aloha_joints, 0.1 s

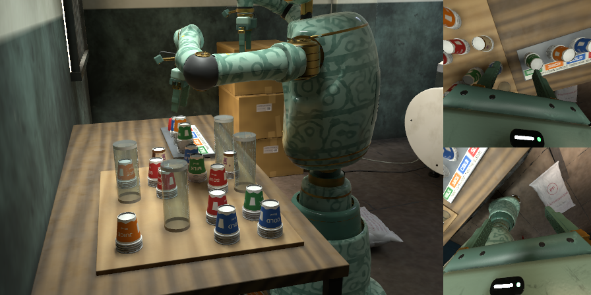R joints 146 63 -103 126 -100 125 -160, 350 -264 327, 0 0 -100, 0 -100 0, 110. L joints 97 51 -77 122 124 -119 109, 464 207 196, 20 0 -98, -1 -100 0, 69. Torso joints 272. Base. Camera -34 1534 519, 25 -92 -31, -97 -26 -2
[1.702, 0.886, -1.340, 2.124, 2.163, -2.079, 1.908, 0.62, 2.550, 1.093, -1.795, 2.203, -1.753, 2.184, -2.786, 1.00, 0.272, 0.000, 0.000, 0.000]

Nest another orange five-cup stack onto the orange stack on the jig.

[1.757, 1.032, -1.350, 2.149, 2.223, -2.120, 1.959, 0.62, 2.547, 1.093, -1.796, 2.203, -1.755, 2.182, -2.785, 1.00, 0.273, 0.000, 0.000, -0.001]
